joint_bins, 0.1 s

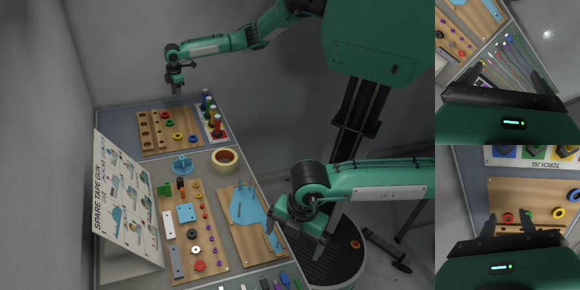R joints -37 37 50 81 50 -84 -18, 143 -772 112, 0 0 -100, 46 89 0, 52. L joints 72 15 -87 74 74 -83 59, 651 32 254, 0 0 -100, 0 100 0, 110. Torso joints 930. Base. Camera 1105 118 929, -62 -42 -66, -57 82 1

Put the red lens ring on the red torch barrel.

138 133 119 113 127 134 120 120 128 128 128 128 128 128 128 255 128 128 128 128
